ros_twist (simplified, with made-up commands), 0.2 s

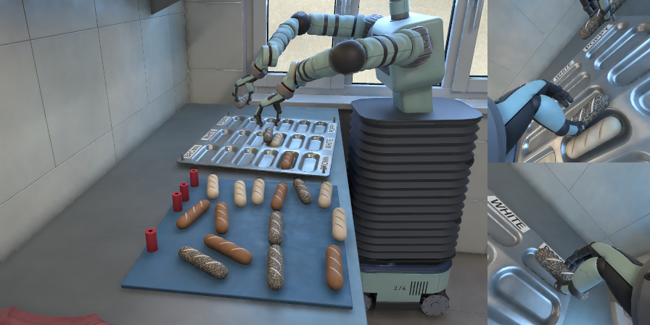R 629 -31 858, 0 0 -100, 97 -26 0, 26, tips 13 19 104, 18 57 106, 3 58 105. L 532 161 830, 0 0 -100, -100 7 0, 40, tips 13 -13 104, 18 -65 105, 3 -66 105. Base. Camera 559 1571 1270, 4 -92 -39, -100 -4 -1

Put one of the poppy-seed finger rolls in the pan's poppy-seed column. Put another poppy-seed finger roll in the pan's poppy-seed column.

right_twist: {linear: {x: 0.000, y: 0.000, z: 0.000}, angular: {x: 0.00, y: 0.00, z: 0.00}}
right_gripper: {position: 0.011}
right_thumb: {thumb_x: 0.000, thumb_y: 0.000, thumb_z: 0.000}
right_index: {index_x: 0.000, index_y: 0.000, index_z: 0.000}
right_middle: {middle_x: 0.000, middle_y: 0.000, middle_z: 0.000}
left_twist: {linear: {x: 0.004, y: 0.003, z: -0.039}, angular: {x: -0.01, y: 0.09, z: 0.00}}
left_gripper: {position: 0.037}
left_thumb: {thumb_x: -0.001, thumb_y: -0.015, thumb_z: 0.000}
left_index: {index_x: 0.000, index_y: 0.010, index_z: 0.000}
left_middle: {middle_x: 0.000, middle_y: 0.007, middle_z: 0.001}
cmd_vel: {linear: {x: 0.000, y: 0.000}, angular: {z: 0.00}}
